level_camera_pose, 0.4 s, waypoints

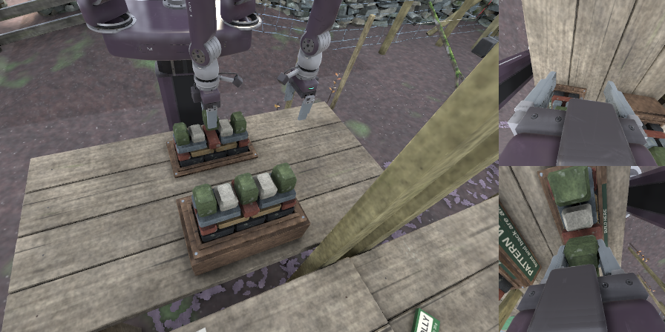R -84 546 609, 0 100 0, -36 0 93, 57. L 204 532 677, -1 100 1, 36 1 -93, 94. Base. Camera 1513, 7 79 61, 100 -8 0
R479636402500600500464500593057 L551633419499600501536501407094 B500500500

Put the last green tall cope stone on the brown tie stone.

R479640402500600500466500594047 L551633419500600500536500407093
